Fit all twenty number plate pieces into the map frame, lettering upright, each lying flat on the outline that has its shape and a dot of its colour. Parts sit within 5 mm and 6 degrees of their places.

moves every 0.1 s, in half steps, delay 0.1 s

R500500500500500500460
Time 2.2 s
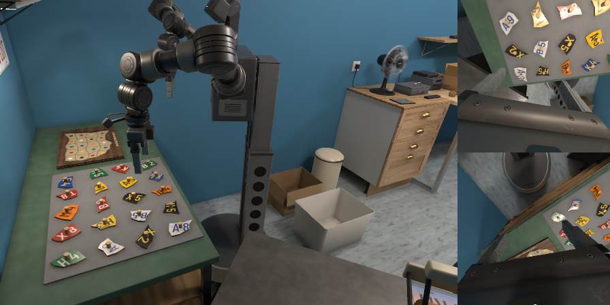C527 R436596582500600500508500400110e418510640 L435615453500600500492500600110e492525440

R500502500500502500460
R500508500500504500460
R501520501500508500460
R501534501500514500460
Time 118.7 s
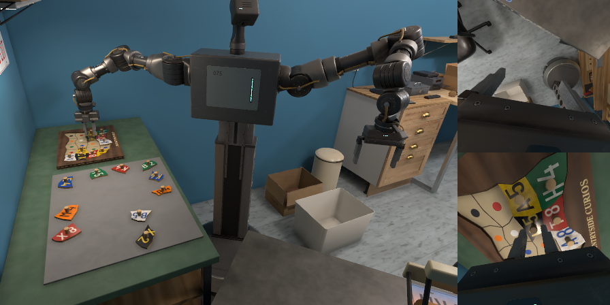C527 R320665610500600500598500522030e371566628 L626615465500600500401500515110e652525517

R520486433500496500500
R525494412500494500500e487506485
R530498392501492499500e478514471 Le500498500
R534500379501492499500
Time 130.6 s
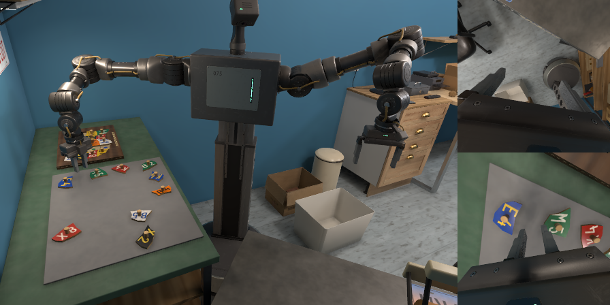C527 R351663512500600500549500587030e349571567 L626615465500600500401500515110e652525517

R540498368e523500371
R538498369
R540500371
R541502369e552496375
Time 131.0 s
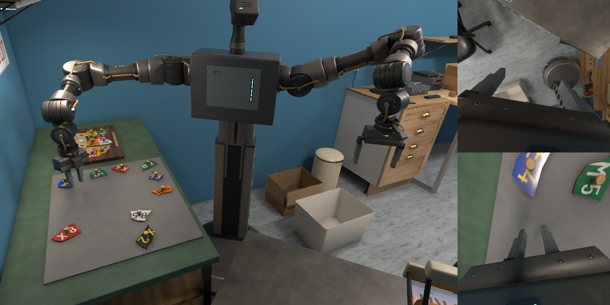C527 R359663485500600501549500587030e353572541 L626615465500600500401500515110e652524517

R538500369e562490371
R537498371
R537500377
R536504386
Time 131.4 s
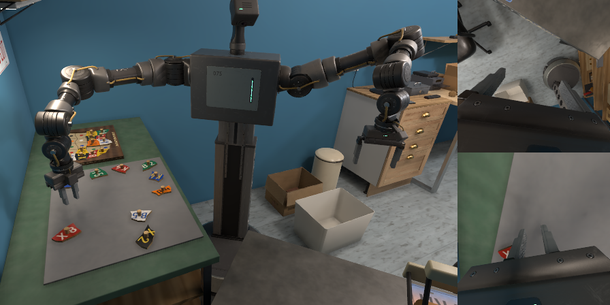C527 R367663456500600501549499587030e370572509 L626615465500600500401500515110e652525517

R529508402
R522512423
R516512443
R510510465
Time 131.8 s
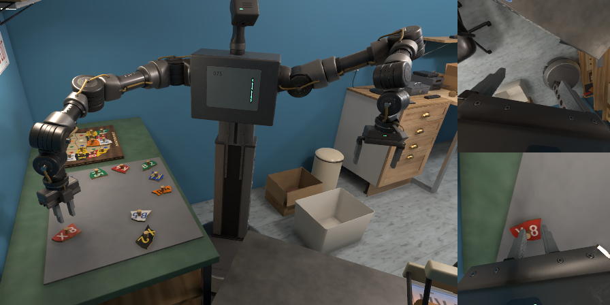C527 R372664438500600501549499587030e384574494 L626615465500600500401500515110e652525517

R505506480
R501504490
hold
hold
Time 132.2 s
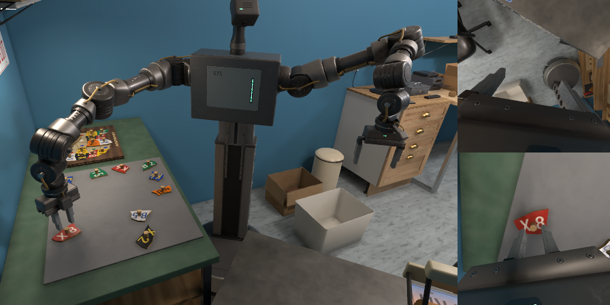C527 R374665433500600500549500587030e393577488 L626615465500600500401500515110e652525517

R499500501
hold
hold
hold
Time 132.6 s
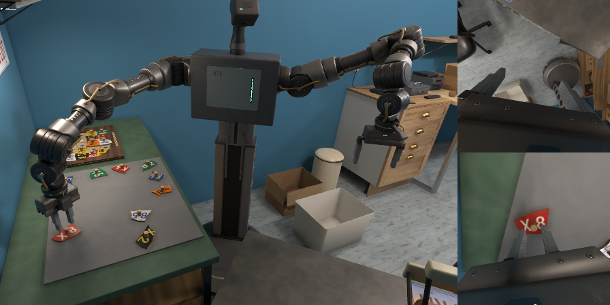C527 R374666433500600500549500587030e393577488 L626615465500600500401500515110e652525517

R499512501
R499526501
R500534503
R500532500500500500479
R500522500
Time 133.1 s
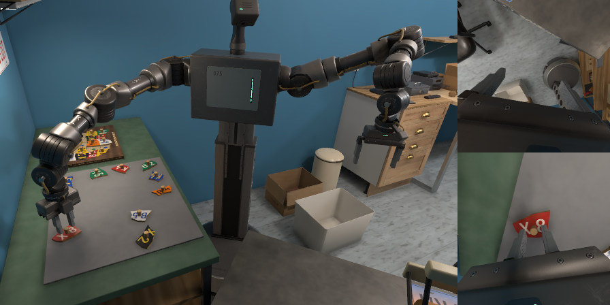C527 R374670433500600500549500587030e394580488 L626615465500600500401500515110e652525517

hold
R500502500
hold
R499502499500500500495
